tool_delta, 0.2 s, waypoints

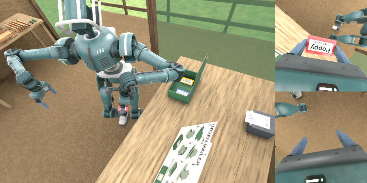R -679 695 508, 1 100 -1, -12 -1 -99, 99. L -189 673 416, -33 94 3, 9 0 100, 89. Base. Camera 1744, -13 80 58, 99 16 0

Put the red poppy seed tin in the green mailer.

R500501500500500500500 L499499500500500500492 B499498505
